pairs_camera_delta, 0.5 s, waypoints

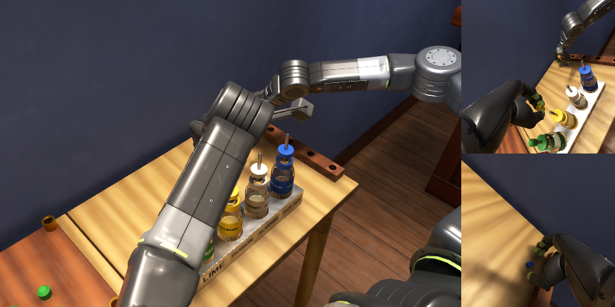R 54 -64 1124, 0 73 68, -79 -42 45, 45, tips 15 17 124, 24 76 125, 7 77 125, -10 40 66, -22 39 59. L -11 13 739, -2 69 72, 30 69 -66, 5, tips 15 -37 123, 23 -56 125, 6 -58 125, -10 -42 56, -22 -41 51. Base. Camera 775, 0 -73 -69

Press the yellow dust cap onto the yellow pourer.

R: position x=-1 y=-1 z=+0 grip=+1 thumb thumb_x=+0 thumb_y=+0 thumb_z=+0 index index_x=+0 index_y=+0 index_z=+0 little little_x=+0 little_y=+0 little_z=-1 | L: position x=+11 y=+6 z=+1 rotation rx=-0.3 ry=+0.4 rz=-0.1 grip=-5 thumb thumb_x=+2 thumb_y=-13 thumb_z=-5 index index_x=-2 index_y=+8 index_z=-3 middle middle_x=+0 middle_y=+7 middle_z=-4 ring ring_x=+0 ring_y=+0 ring_z=+0 little little_x=+0 little_y=+0 little_z=+0 | base forward=+0 left=+0 turn_left=+0.0
